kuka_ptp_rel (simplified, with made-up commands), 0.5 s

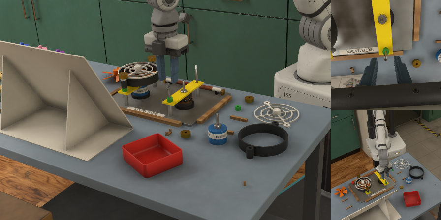R joints 15 25 94 0 60 -28, 590 -136 127, 1 0 -100, -23 97 0, 30. Torso joints 433. Base. Camera 1481 894 699, -58 -68 -44, -74 67 -7

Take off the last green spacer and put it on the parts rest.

PTP_REL {A1 -0.05, A2 1.35, A3 1.08, A4 0.01, A5 -2.41, A6 0.03}
